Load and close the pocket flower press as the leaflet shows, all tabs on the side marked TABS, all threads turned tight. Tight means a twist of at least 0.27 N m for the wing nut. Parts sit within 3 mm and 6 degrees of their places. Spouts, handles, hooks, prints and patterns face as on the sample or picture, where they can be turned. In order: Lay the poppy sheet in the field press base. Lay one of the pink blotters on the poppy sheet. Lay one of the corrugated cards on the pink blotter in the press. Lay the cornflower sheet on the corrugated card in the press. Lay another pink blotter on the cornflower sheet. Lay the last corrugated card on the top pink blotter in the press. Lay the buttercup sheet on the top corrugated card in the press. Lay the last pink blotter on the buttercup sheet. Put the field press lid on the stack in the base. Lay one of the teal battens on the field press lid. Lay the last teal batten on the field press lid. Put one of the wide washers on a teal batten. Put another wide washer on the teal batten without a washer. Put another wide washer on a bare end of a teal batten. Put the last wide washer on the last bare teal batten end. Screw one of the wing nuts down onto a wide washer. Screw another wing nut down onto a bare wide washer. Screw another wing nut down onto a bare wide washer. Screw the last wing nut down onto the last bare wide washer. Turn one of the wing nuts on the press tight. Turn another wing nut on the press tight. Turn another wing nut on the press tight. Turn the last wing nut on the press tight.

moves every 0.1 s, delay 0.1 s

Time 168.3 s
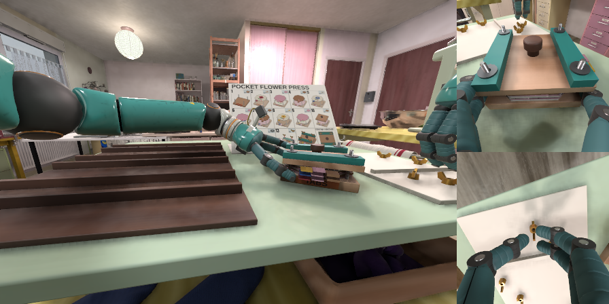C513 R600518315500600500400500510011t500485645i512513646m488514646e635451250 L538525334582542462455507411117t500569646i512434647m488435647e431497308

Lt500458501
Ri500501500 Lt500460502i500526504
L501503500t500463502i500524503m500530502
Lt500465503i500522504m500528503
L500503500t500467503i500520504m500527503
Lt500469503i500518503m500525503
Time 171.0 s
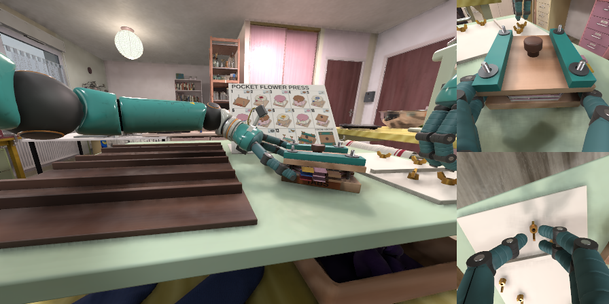C513 R600518315500600500400500510015t500484646i512516647m488515647e635451250 L538524334582542461455506411117t500568646i512434646m488435647e432497308

R500512499
R500513499
R500511499 Lt500470503i500516503
R500509500
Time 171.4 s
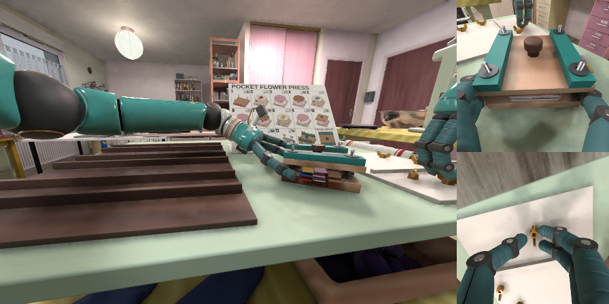C513 R600522315500600500401500510015t500484646i512516647m488515647e635452251 L538524334582542461455506411117t500568646i512434647m488435647e432496308

R500507500
hold
R500501500
Rt500499500
hold
Rt500504500i500495500m500495500
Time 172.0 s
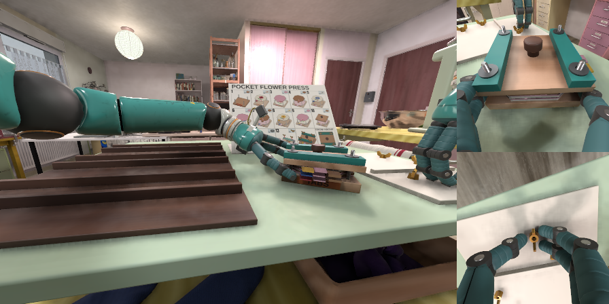C513 R600524315500600500401500510015t500484645i512516647m488515647e635452251 L538524334582542461455506411117t500568646i512434646m488435647e432496308

Rt500505500
Ri500495500m500495500 Li500515503m500525503
Rt500505500i500494500m500494500
Rt500501500i500494500m500494500
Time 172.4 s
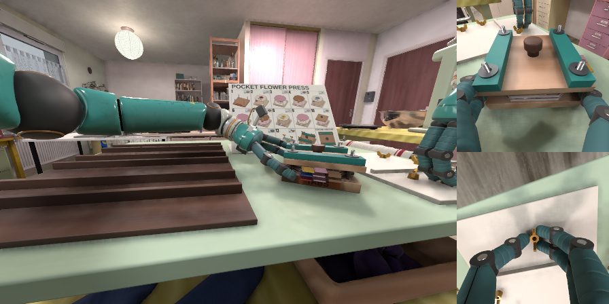C513 R600524315500600500400500510007t500487646i512511647m488511647e635452251 L538524334582542461455506411117t500568646i512434646m488435647e432496308

Rt500503499i500498499m500498499
Rt500506497i500497498m500496498
Rt500508496i500496497m500496497
Rt500508497i500494498m500495498
Ri500494498
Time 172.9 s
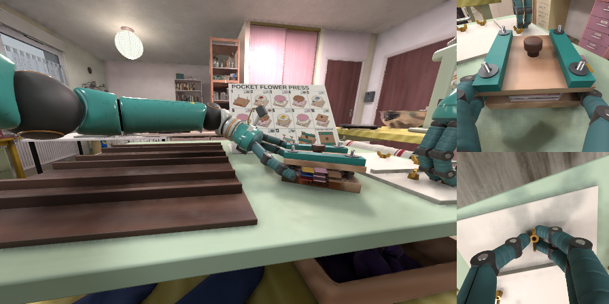C513 R600524315500600500400500510005t500488645i512510647m488510647e635452251 L538524334582542461455506411117t500568646i512434646m488435647e432497308

Rm500494498
hold
hold
R500486500
R500470501
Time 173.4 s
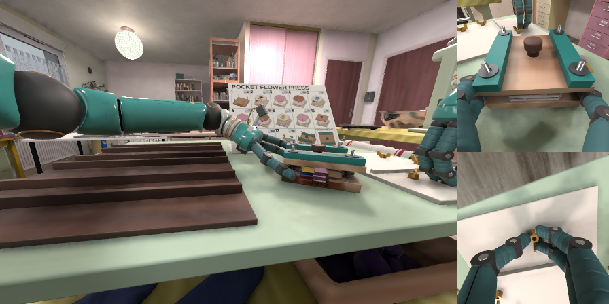C513 R600524315500600500401500510005t500488645i512510647m488510647e635452251 L538524334582542461455506411117t500568646i512434646m488435647e432496308

R500457502
R496452503500501499500
R481464512500507499500
R464482522500513500500e484496536
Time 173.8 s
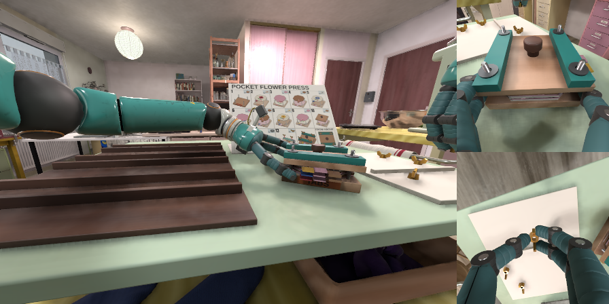C513 R599507315500600500401500511005t500488645i512510647m488510647e635449250 L538524334582542461455506411117t500568646i512434646m488435647e432496308

R455494528500516500500e479498543
R454498529500516500500e475499544
R453500529500517500500 Lt500471504i500514503m500526503
R453500529500517500500
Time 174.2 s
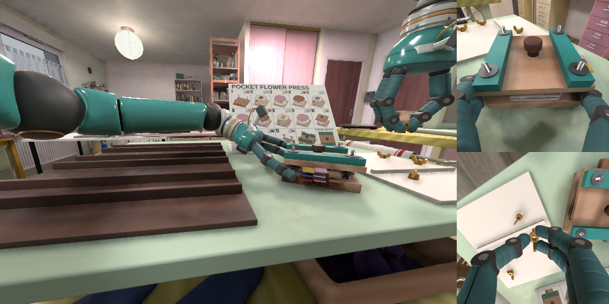C513 R584502324500600500404500529005t500488645i512510647m488510647e626448267 L538524334582542461455506411117t500568646i512434646m488435647e432497308

R453501529500517500500
R453500529501517500500
R454501529501517500500e461500532 Lt500468503i500515503m500528503
R457503527501516500500e460498528 Lt500467503
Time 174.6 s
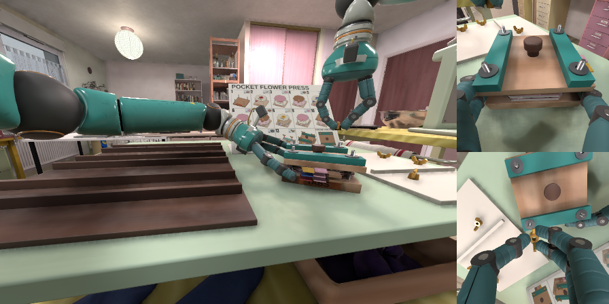C513 R558502332501600499418501557005t500488645i512510647m488510647e607449277 L536524328581542460453506412117t500569646i512434646m488435647e430496304

R467508520501512500500
R480512512501507501500
R492509505500503501500 Lt500468503m500529503
R498503501
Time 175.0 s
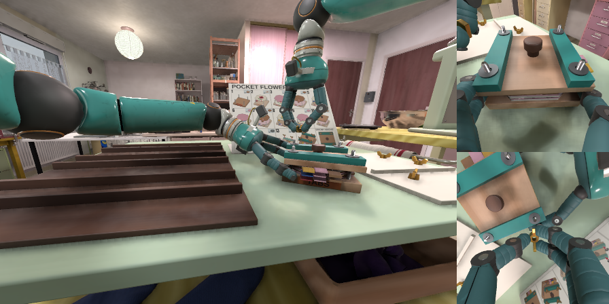C513 R545505347500600500429500570005t500488645i512510647m488510647e597450294 L538524334582542461455506411117t500568646i512434646m488435647e432497308

hold
R500500500501500500500
hold
hold
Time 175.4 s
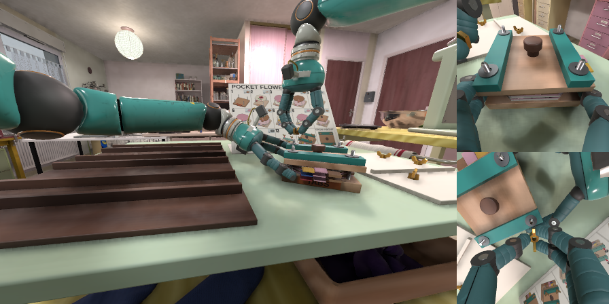C513 R545506348500600500429500571005t500488645i512510647m488510647e596450294 L538524334582542461455506411117t500568646i512434646m488435647e432496308

R497502495
R494505490
R494506492
R497505496
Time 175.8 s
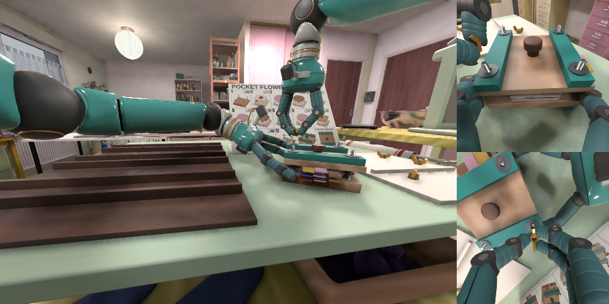C513 R543507346500600500429500571005t500488645i512510647m488510647e597451294 L538524334582542461455506411117t500568646i512434646m488435647e432497308

R499505498
R500506499
R500506500
R500505500
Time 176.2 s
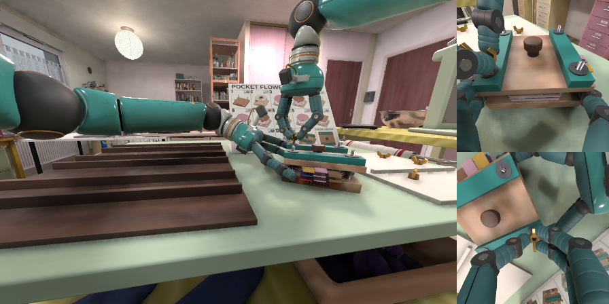C513 R542509344500600500429500571005t500488645i512510647m488510647e597452294 L538524334582542461455506411117t500568646i512434646m488435647e432497308

hold
hold
R499501500499521500500
R499501500499542500500e498496500
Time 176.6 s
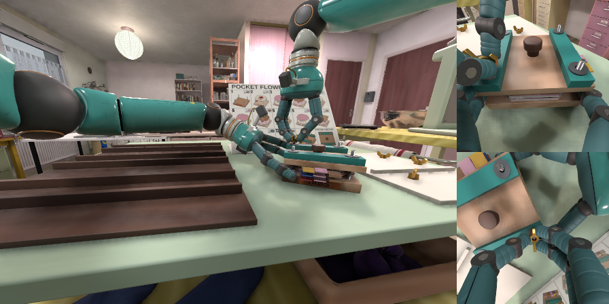C513 R542510344500600500429500571005t500488645i512510647m488510647e597452294 L538524334582542461455506411117t500568646i512434646m488435647e432497308

R499501500500550500500
R500501500501547500500t500505498i500497499m500495499
R499501500501529500500t500502499i500499499m500498499 Lt500469503i500514503
R498501500501513500500t500499500i500501500m500501500
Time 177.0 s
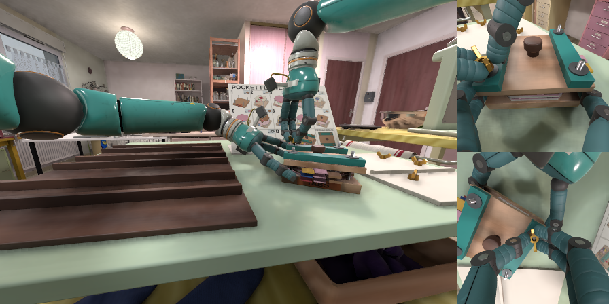C513 R540511338500600500491500600005t500488646i512509647m488511647e594451287 L536524328581542460453506412117t500568646i512434646m488435647e430496304

R498501501503519500500t500498500i500502500m500502500e501495498
R498500502504533500500t500497500i500504500m500503500
R498498504504540499500t500496500i500505500m500504500
R498498507504541498500t500488500i500512500m500511499
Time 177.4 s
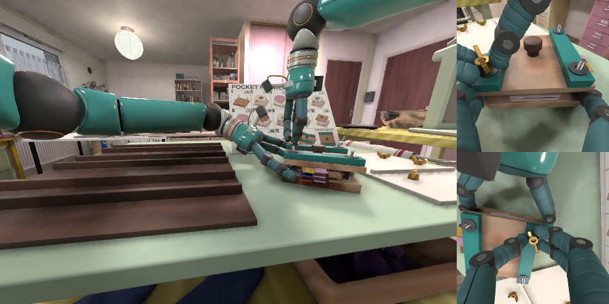C513 R540510338501600504526496597010t500486646i512511647m488514648e594449286 L536524328581542460453506412117t500568646i512434646m488435647e429496304

R500498510504541497500t500488499e489492503
R503498512504539497500t500490499m500507499e487492504
R507498514503526497500t500494499m500502500
R511499513502512498500t500498499
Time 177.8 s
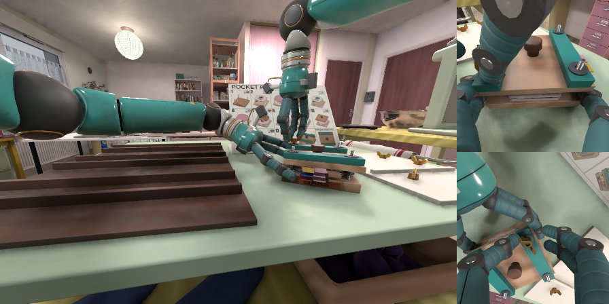C513 R540509342508599507576489564033t500472646i512521647m488523647e590446288 L536524328581542460453506412117t500568646i512434646m488435647e429496304

R514500509t500502499
R515501504t500504499 Lt500468503m500530503
R515500498t500506500
R515500492t500507500
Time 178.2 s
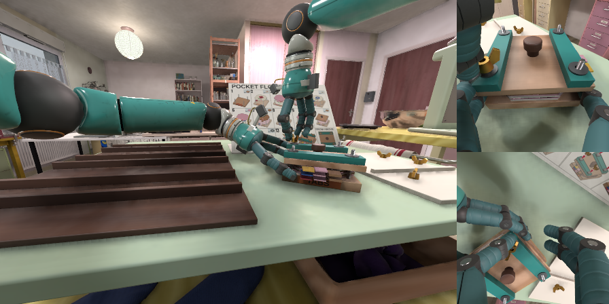C513 R547509352511599508581487557038t500468645i512523647m488523647e593447295 L538524334582542461455506411117t500568646i512434646m488435647e432496308

R511501486t500507500
R506502483t500506500
R498502483t500503500
R493502485
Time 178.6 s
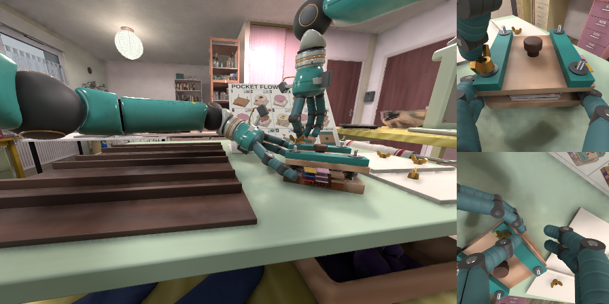C513 R551509348511599509582486556029t500477645i512523647m488523647e598446292 L538524333582542460454506411117t500568646i512434647m488435647e432497309

R488502489
R484501494t500495501
R483501501t500494502e487496506 Lt500468503i500512502
R484501507t500493502e485497507
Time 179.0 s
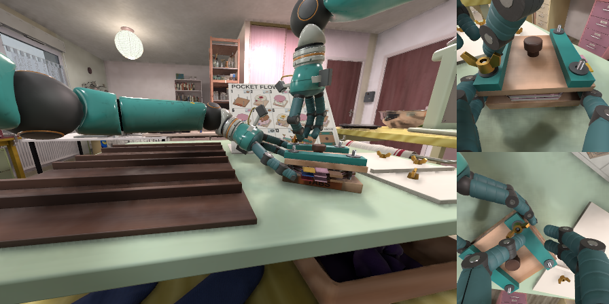C513 R547509344511599508581486556025t500481644i512523647m488523647e598446292 L538524333582542461455506411117t500568646i512434647m488435647e432497309

R489501512t500494502
R494501515t500495501
R501500516
R507501514 Lt500469504
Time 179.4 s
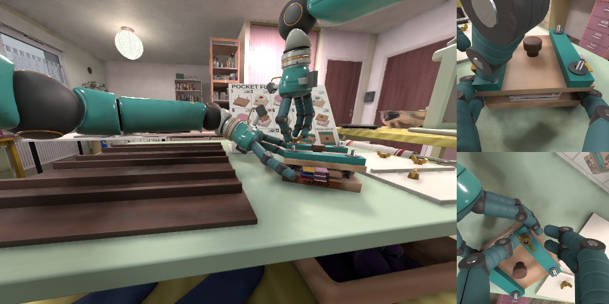C513 R542509348511599508581487557033t500473646i512523647m488523647e592446295 L538524334582542462455506411118t500569646i512434646m488434647e432496308

R512501510t500501499
R515501505t500503499
R516500499t500505499 Lt500467503m500531503
R515500493t500506499
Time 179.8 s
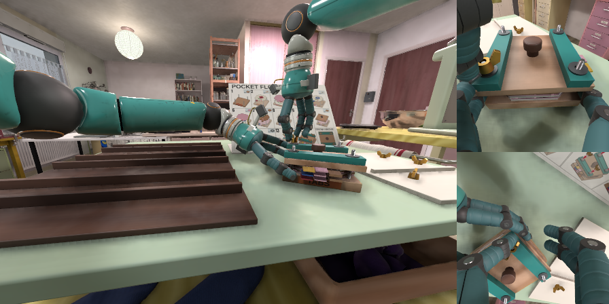C513 R547509352511599508581487557036t500470646i512523647m488523647e593447295 L538524334582542461455506411118t500569646i512434646m488434647e432496308

R511501487t500506499
R507502483t500504499
R500502483
R494502485
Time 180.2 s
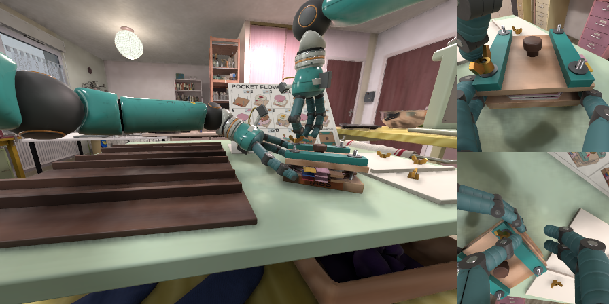C513 R551509348511599509581486557029t500477645i512523647m488523647e598446292 L538524333582542461454506411117t500568646i512434646m488435647e432497308

R488501488t500498501
R484501493t500496502
R483501500t500495502e487498507
R485501507t500495501e485499508
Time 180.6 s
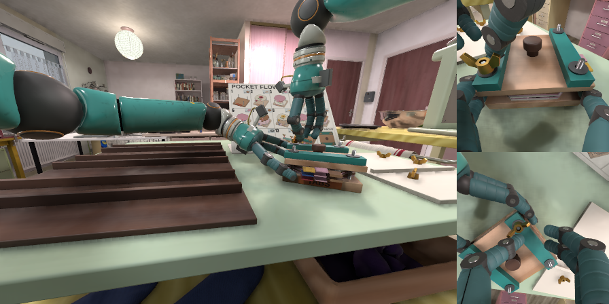C513 R547509344511599508581486557027t500479645i512523647m488523647e598446292 L538524334582542461455506411117t500568646i512434646m488435647e432497308

R489500512t500495501e486500507
R494501515
R501500515
R508500514 Lt500468503i500514503m500533503
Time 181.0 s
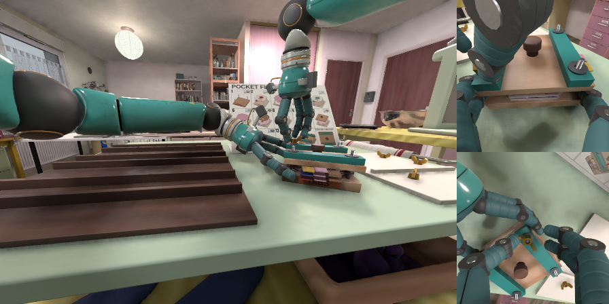C513 R542510348511599508581487557032t500474646i512523647m488523647e592446295 L538524334582542462455506411117t500568646i512433646m488434647e431497308

R512501510
R515501506t500502499
R516501500t500504499
R516501494t500505499
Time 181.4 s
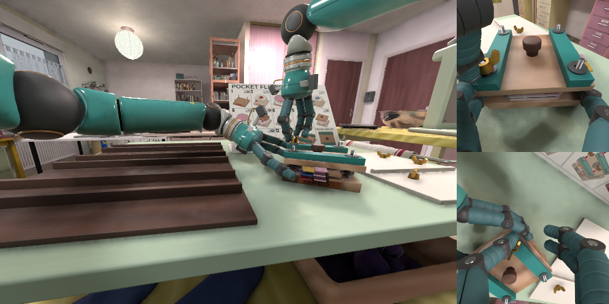C513 R546510352511599508581487557035t500471647i512523647m488523647e593447295 L538524334582542462455506411117t500568646i512433646m488434647e432497308

R512501487t500506499
R507501483t500504499
R500501483
R495502484
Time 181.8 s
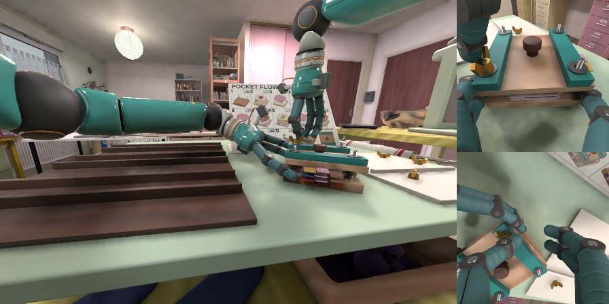C513 R551509348510599509581486557028t500477645i512523647m488523647e598447292 L538524333582542461454506411117t500568646i512433646m488434647e432497308

R489502488e498496500
R485502493t500495501e492495503
R483501499t500494502e488498506
R485501505t500494502
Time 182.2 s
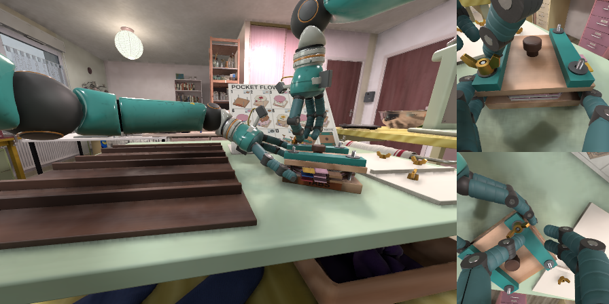C513 R545510338511599508582486555026t500480644i512523647m488523647e595445285 L536524327581542460453506412117t500568646i512433646m488434647e429496304

R489500511t500494502
R494500515
R501501516
R507501514
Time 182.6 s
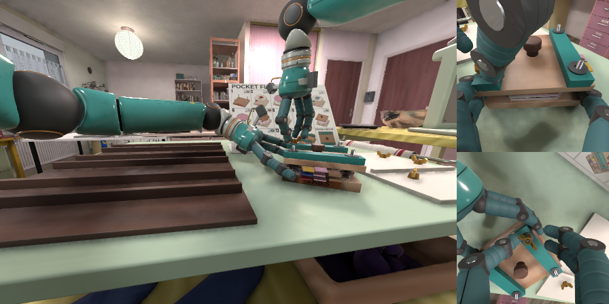C513 R542510348511599508581487557033t500473646i512523647m488523647e592446295 L538524334582542462455506411117t500568646i512433646m488434647e431497308

R511501511t500502499
R514501507
R516500500t500504499
R516500494t500506499
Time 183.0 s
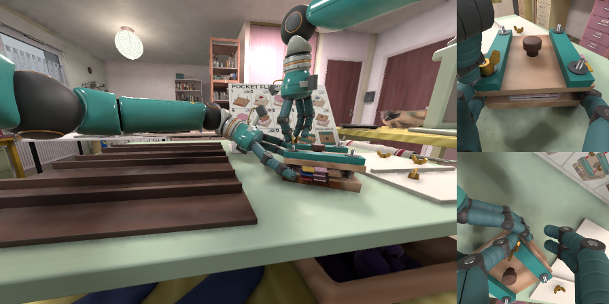C513 R546510352511599508581487557036t500470646i512523647m488523647e592447295 L538524334582542462455506411117t500568646i512433646m488434647e432496308

R513501488t500506499
R508502484t500505499
R501502483
R497502484
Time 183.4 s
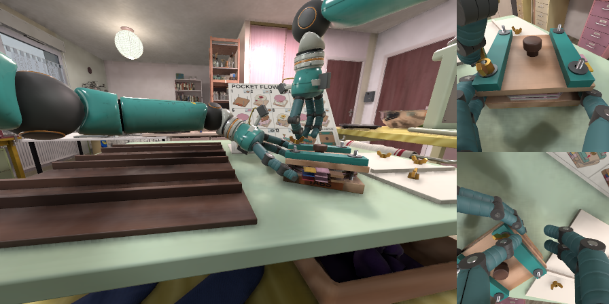C513 R551510349510599509581486557029t500477645i512523647m488523647e598447292 L538524333582542461454506411117t500568646i512433646m488435648e432497308

R497502488t500497501
Rt500494501
Rt500492502
Rt500491502
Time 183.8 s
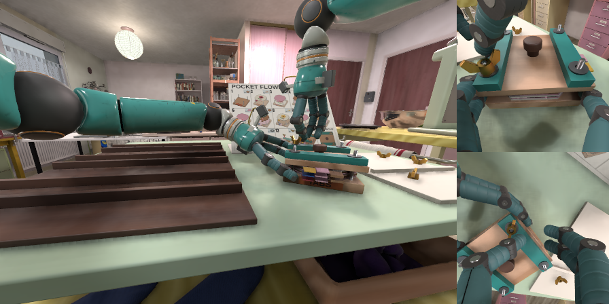C513 R550509345511599509581486556024t500482644i512523647m488523647e600446291 L538524333582542461454506411117t500569646i512434646m488435648e432497308

R499500499t500491503
R502490499499500500500t500490503e500493498
R508480501499502500500t500499502i500496500m500496500e503488494
R526483506500505501500t500505500i500495500m500495500e512493490
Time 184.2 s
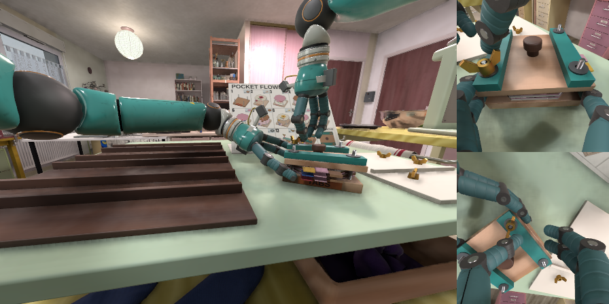C513 R551508345511599508581487557031t500475646i512523647m488523647e600445291 L538524333582542461455506411117t500569646i512434646m488435648e432496308

R543493510499508502500t500507499i500495500m500495500e520502487
R551498511498510503500i500498500m500498500e520503487
R552500512498511503500t500510497i500494498m500494498
R552500512499511503500t500503500i500498500m500497500
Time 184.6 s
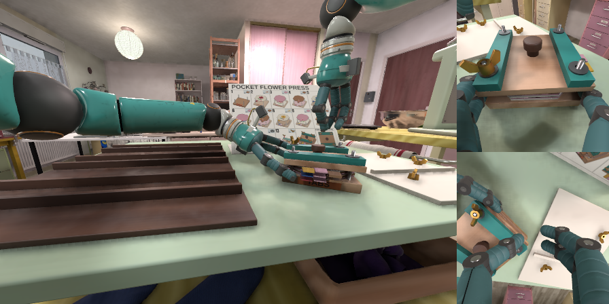C513 R565503341508600505588490546021t500480646i512518647m488518647e604444279 L536524328581542460453506412117t500569646i512434646m488435648e429496304

R552500511499510502500t500508497i500494498m500494498
R552500511499510502500t500498501i500500501m500500501
R551501512499510503500
R551501512499510503500i500502501e501504501
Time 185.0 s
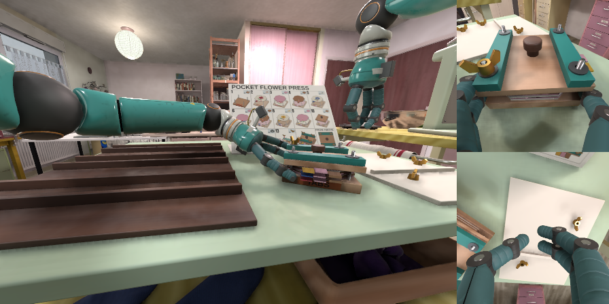C513 R588503346504600502595495531010t500486644i512514645m488514646e610447275 L536524328581542460453506412117t500569646i512434646m488435648e429496304

R549504511499510502500
R538518509500508501500
R525534506500505501500
R512534503
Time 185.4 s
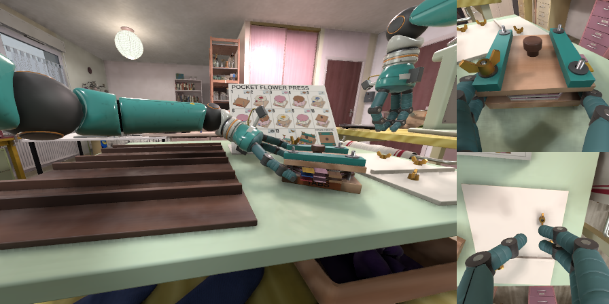C513 R608507350500600500599500517015t500483645i512516647m488515647e610451276 L536524328581542460453506412117t500569646i512434646m488435648e429496304

R503526501
R500514500
hold
hold
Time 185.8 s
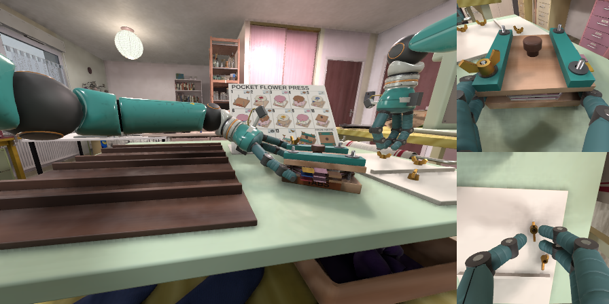C513 R612518351500600500599500516015t500483645i512516647m488515647e610457277 L536524328581542460453506412117t500569646i512434646m488435648e429496304

R499505500
R499511500
R499512500
R499511501
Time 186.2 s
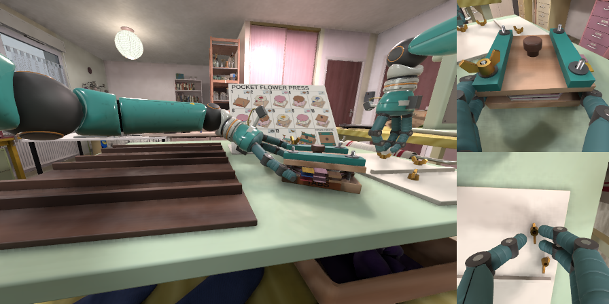C513 R612520351500600500599500516015t500483645i512516647m488515647e611458277 L536524328581542460453506412117t500569646i512434646m488435648e429496304

R500509501
R500506500
hold
hold
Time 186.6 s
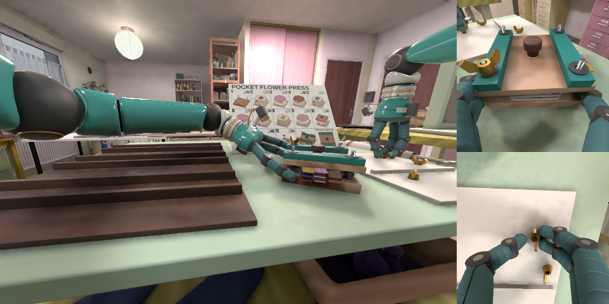C513 R611524351500600500599500516015t500483645i512516647m488515647e611459277 L536524328581542460453506412117t500569646i512434646m488435648e429496304

R501501500
hold
R500502500 Lt500467503i500512502m500534502
Rm500501500
Rt500504500i500496500m500496500
Rt500505500i500495500m500495500
hold
Rt500505500i500495500m500495500 Lt500468504i500511503m500533503
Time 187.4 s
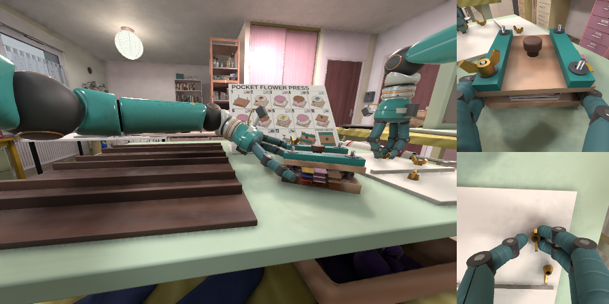C513 R611524351500600500599500516011t500485645i512513647m488513647e611460277 L536524328581542460453506412117t500568646i512434646m488435648e430496304

R501501500t500505500i500495500m500495500
Rt500499500i500499500m500498500
Rt500503498i500498498m500498498 Lt500467503i500512503
Rt500507496i500495497m500496497 Lt500465503i500514503m500535503
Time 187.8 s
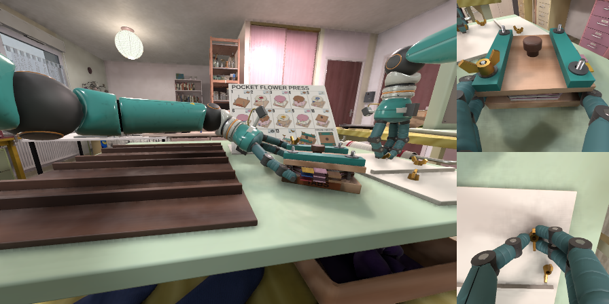C513 R611524351500600500599500516006t500487646i512511647m488510647e611459277 L536524328581542460453507412118t500568646i512433646m488435648e429496304

Rm500496498 Lt500464503m500536503
Li500515503
Rt500506498
hold
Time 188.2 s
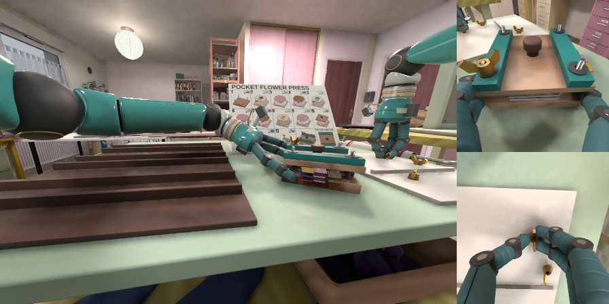C513 R611524351500600500599500516005t500488645i512510646m488510646e611460277 L536524328581542460453506412117t500568646i512433646m488435648e429496304

hold
R500487501
R500472501
R500458500500499500500
R497454499500496499500
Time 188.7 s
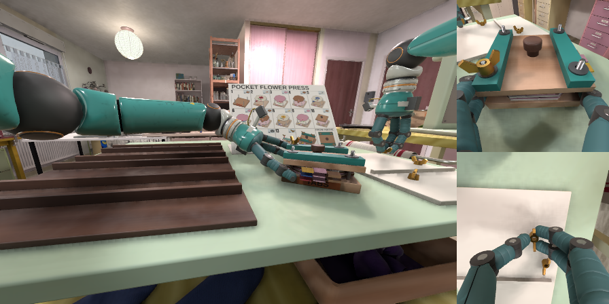C513 R611518351500600500599500515005t500488645i512510646m488510646e610457276 L536524328581542460453506412117t500568646i512433646m488435648e429496304

R481463493500484500500
R464479486500469500500e507486490
R455491483500460500500e507489490
R452497481499456500500
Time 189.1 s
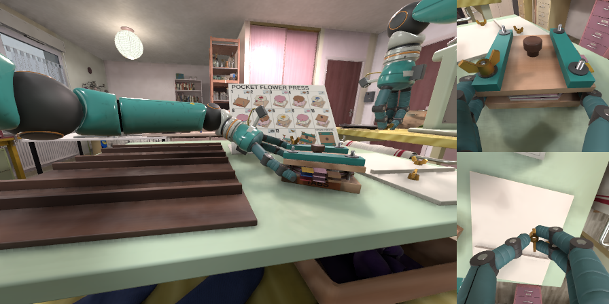C513 R603503348500600501592499540005t500488645i512510646m488510646e612450274 L536524328581542460453506412117t500568646i512433646m488435648e429496304

R451500481499455500500
R450501480499455501500
R450501480499456501500e497498502
R451500481499456501500e493498506
